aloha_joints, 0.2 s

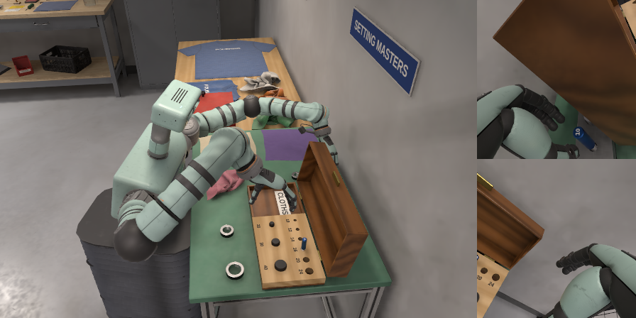R joints 150 88 -89 100 -114 110 -172, 496 -273 1198, 0 0 -100, 100 0 0, 81, tips 13 -10 103, 18 89 104, 3 90 105. L joints 92 66 -61 71 131 -76 10, 661 229 947, -13 -16 -98, -78 63 1, 29, tips 13 -18 104, 18 -60 105, 3 -60 105. Torso joints 139. Base. Camera 539 -955 1847, -14 79 -60, 99 16 -2
[1.614, 1.148, -1.065, 1.245, 2.282, -1.331, 0.180, 0.36, 0.013, -0.018, 0.104, 0.018, -0.060, 0.105, 0.003, -0.060, 0.105, 2.612, 1.541, -1.560, 1.745, -1.985, 1.926, -3.009, 1.00, 0.013, -0.010, 0.103, 0.018, 0.089, 0.104, 0.003, 0.090, 0.105, 0.139, 0.000, 0.000, 0.000]

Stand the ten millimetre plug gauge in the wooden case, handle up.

[1.608, 1.150, -1.061, 1.245, 2.288, -1.328, 0.176, 0.37, 0.013, -0.018, 0.104, 0.018, -0.060, 0.105, 0.003, -0.060, 0.105, 2.612, 1.541, -1.560, 1.744, -1.985, 1.925, -3.009, 1.00, 0.013, -0.010, 0.103, 0.018, 0.089, 0.104, 0.003, 0.090, 0.105, 0.139, 0.000, 0.000, 0.000]
